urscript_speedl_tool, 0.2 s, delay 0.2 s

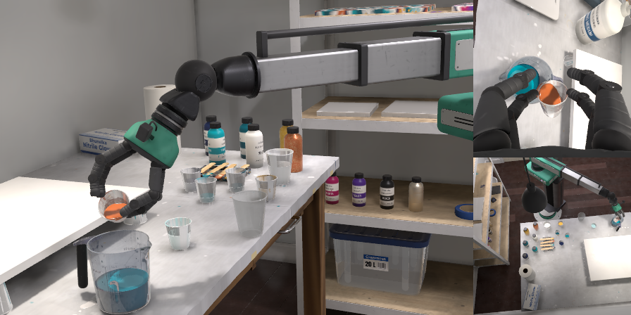R -223 324 980, -60 75 -28, -80 -54 26, 44, tips 18 -31 146, 18 30 146, -18 31 147, -18 -31 147. Camera 511, -1 26 97, 100 5 0

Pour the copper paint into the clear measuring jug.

speedl(in_tool([0.008, -0.010, 0.006, 0.02, -0.05, -0.53]), a=5)
rq_move(164)
set_thumb([0.000, 0.000, 0.000])
set_index([0.000, 0.000, 0.000])
set_middle([0.000, 0.000, 0.000])
set_ring([0.000, 0.000, 0.000])
